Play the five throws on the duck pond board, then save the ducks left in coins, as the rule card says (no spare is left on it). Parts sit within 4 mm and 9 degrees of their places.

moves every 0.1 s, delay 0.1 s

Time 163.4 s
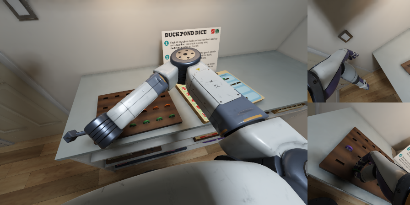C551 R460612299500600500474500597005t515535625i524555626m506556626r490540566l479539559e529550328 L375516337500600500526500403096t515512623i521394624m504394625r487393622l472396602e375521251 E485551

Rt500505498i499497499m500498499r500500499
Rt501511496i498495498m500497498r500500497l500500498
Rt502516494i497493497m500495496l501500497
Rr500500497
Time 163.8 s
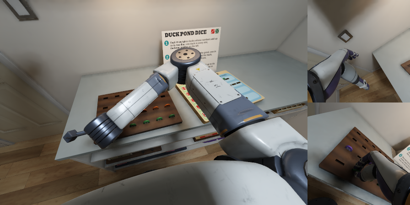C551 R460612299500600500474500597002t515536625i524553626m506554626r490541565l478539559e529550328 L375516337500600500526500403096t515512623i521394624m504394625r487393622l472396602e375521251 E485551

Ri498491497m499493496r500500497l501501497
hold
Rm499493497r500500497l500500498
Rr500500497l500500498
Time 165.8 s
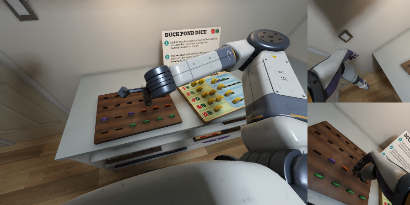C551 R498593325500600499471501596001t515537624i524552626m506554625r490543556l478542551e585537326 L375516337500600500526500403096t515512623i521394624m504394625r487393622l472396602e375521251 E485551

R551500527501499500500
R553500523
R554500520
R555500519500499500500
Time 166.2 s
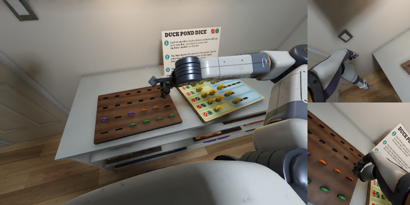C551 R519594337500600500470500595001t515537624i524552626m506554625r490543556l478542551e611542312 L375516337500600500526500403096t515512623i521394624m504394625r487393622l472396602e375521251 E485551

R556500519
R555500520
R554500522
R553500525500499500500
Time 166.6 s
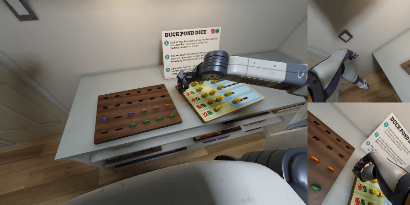C551 R541593345500600500469500595001t515537624i524552626m506554625r490543556l478542551e628547293 L375516337500600500526500403096t515512623i521394624m504394625r487393622l472396602e375521251 E485551

R552500527
R551500528500499500500
R551500528
R551500528501499499500
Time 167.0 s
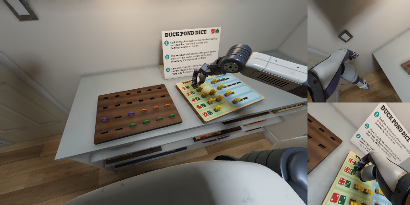C551 R563593356500600500468500595001t515537624i524552626m506554625r490543556l478542551e635550280 L375516337500600500526500403096t515512623i521394624m504394625r487393622l472396602e375521251 E485551

R551500528
R552500528500499500500
R552500528500499500500
R551500528
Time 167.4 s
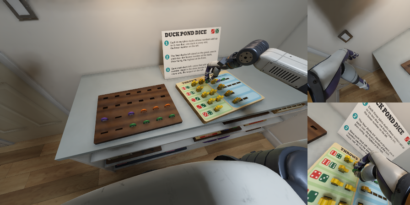C551 R584593368500600500466500594001t515537624i524552626m506554625r490543556l478542551e637550275 L375516337500600500526500403096t515512623i521394624m504394625r487393622l472396602e375521251 E485551

R551500528
R551500528500499500500
R551500528e494495516 Le500500500
R551500528500499499500
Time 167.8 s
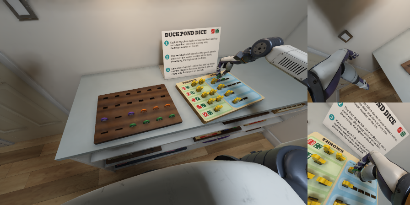C551 R605593379500600500465500594001t515537624i524552626m506554625r490543556l478542551e635550278 L375516337500600500526500403096t515512623i521394624m504394625r487393622l472396602e375521251 E485551

R550501528501499499500
R545511524
R538519520501499499500
R524525513
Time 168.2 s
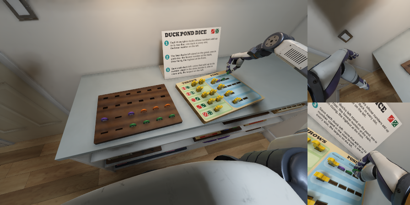C551 R625595390499600500464500593001t515537624i524552626m506554625r490543556l478542551e631549288 L375516337500600500526500403096t515512623i521394624m504394625r487393622l472396602e375521251 E485551

R511525506
R503519501
R501511500
hold
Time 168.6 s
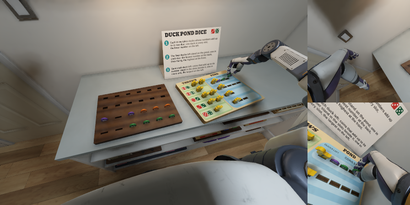C551 R631604394500600500463500593001t515537624i524552626m506554625r490543556l478542551e628551292 L375516337500600500526500403096t515512623i521394624m504394625r487393622l472396602e375521251 E485551

hold
hold
hold
R500502500500503500500
R499504501500505500500
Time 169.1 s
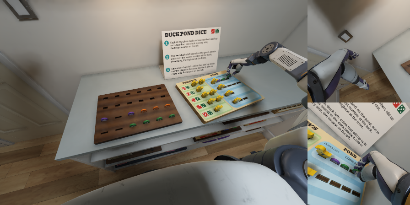C551 R631605394500600500463500593001t515537624i524552626m506554625r490543556l478542551e628551292 L375516337500600500526500403096t515512623i521394624m504394625r487393622l472396602e375521251 E485551

R499506501
R500506501
R500506500
R500506500
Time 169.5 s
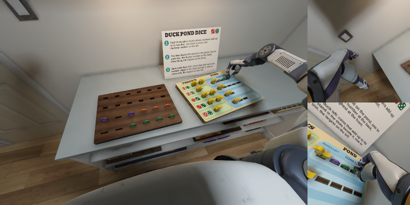C551 R631607394501600500467500595001t515537624i524552626m506554625r490543556l478542551e628551292 L375516337500600500526500403096t515512623i521394624m504394625r487393622l472396602e375521251 E485551

R500506500
R500506500
R500505500
R500503500
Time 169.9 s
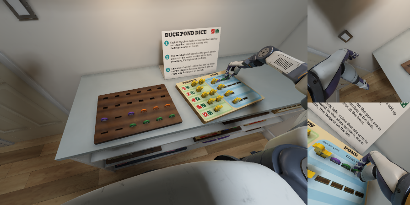C551 R631610394500600500468500595001t515537624i524552626m506554625r490543556l478542551e628552292 L375516337500600500526500403096t515512623i521394624m504394625r487393622l472396602e375521251 E485551

hold
hold
R500501500499500500500t501509497i498494498m500496498
Rt500502500i500499500m500499500
R500500500t500498500i500502500m500502500
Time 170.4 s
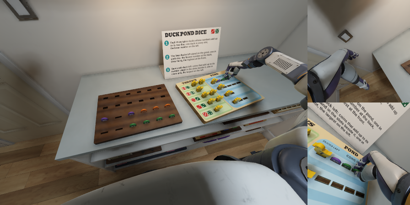C551 R631610394500600500467500595001t515537624i524552626m506554625r490543556l478542551e628552292 L375516337500600500526500403096t515512623i521394624m504394625r487393622l472396602e375521251 E485551

R500498500t500497500i500504500m500504500
R500493500t500494500i501508500m500508500r500500501l500500501
R499485500t500486500i500517500m500514500r500500503
R496475499t500491500i500514500r500499503l501498505
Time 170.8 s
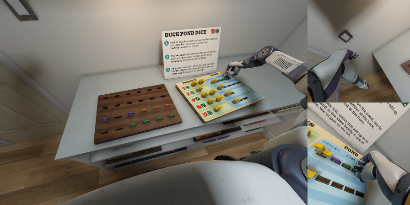C551 R631609394501600500467501595009t515533625i524556626m506558625r490543556l478542551e628552292 L375516337500600500526500403096t515512623i521394624m504394625r487393622l472396602e375521251 E485551

R491468496i499508500m500507500r500498507l500499503
R475472488
R458480480r500500504l501498503
R447490476500501501500i500500499r500500502l501498503
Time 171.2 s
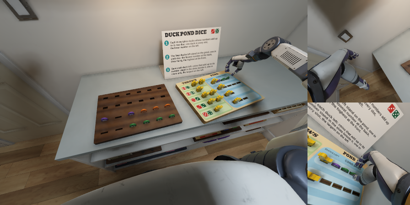C551 R626598392501600500468500595030t515524625i524569626m506569626r490540563l478540555e630550289 L375516337500600500526500403096t515512623i521394624m504394625r487393622l472396602e375521251 E485551

R444496475r500500502l501499504
R444500475l500500502
R445500475
R445500475500501500500t500501500
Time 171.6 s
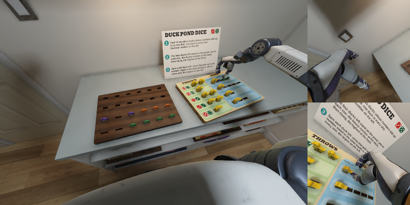C551 R604596382500600500468500595030t515524625i524569625m506569626r490541565l479539559e635550280 L375516337500600500526500403096t515512623i521394624m504394625r487393622l472396602e375521251 E485551

R445500475
R445500475
R445500475e497495508 Le500501500
R444500475
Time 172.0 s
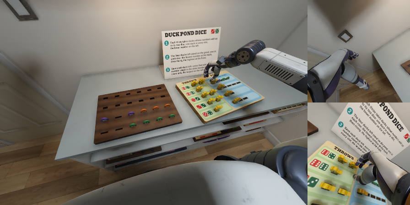C551 R582596371501600501470500595029t515525625i524569625m506569626r490541566l479539559e635550279 L375516337500600500526500403096t515512623i521394624m504394625r487393622l472396602e375521251 E485551

R445499476
R444501474499501501500
R445501475
R444500475
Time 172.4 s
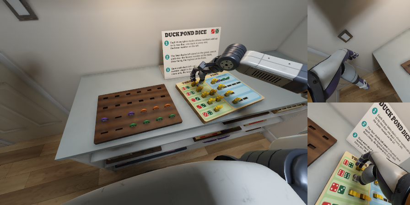C551 R560596361500600500470500595029t515525624i524569625m506569626r490541566l479539559e632548285 L375516337500600500526500403096t515512623i521394624m504394625r487393622l472396602e375521252 E485551

R445500476
R444500476e472489538
R444500475500501500500
R444500476
